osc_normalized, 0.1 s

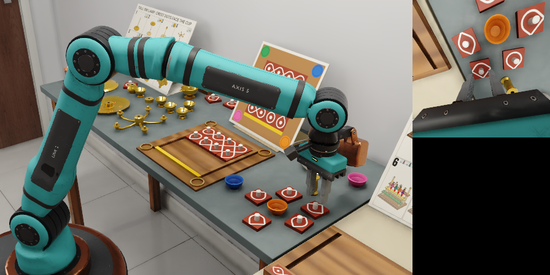R 625 -567 52, 0 0 -100, -6 100 0, 32. Camera -82 -1249 703, 45 77 -46, 86 -51 0

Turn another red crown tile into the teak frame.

[0.000, -0.002, -0.012, 0.000, 0.000, 0.000, 0.41]
